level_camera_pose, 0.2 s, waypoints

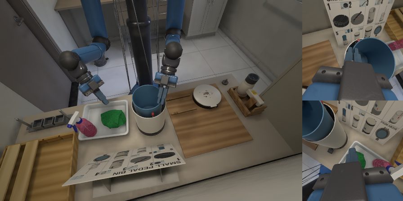R -241 525 353, 47 79 -39, -63 0 -77, 0. L 21 512 339, -25 67 -70, -95 -2 32, 7. Base. Camera 1560, -4 83 56, 100 5 0
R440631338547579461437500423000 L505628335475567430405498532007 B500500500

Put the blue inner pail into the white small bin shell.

L505633335474567431406497533004
